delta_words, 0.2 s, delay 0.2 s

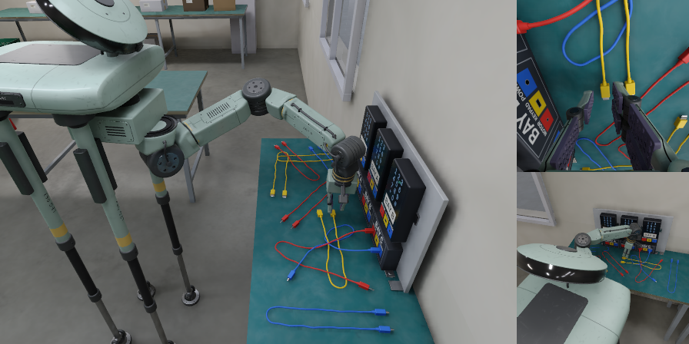R 240 715 781, 3 98 20, -99 0 14, 26. Base. Camera 777, -1 59 81, 100 2 0

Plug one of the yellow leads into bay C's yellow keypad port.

R left 2 down 8 away 4 ccw 6 B500500500
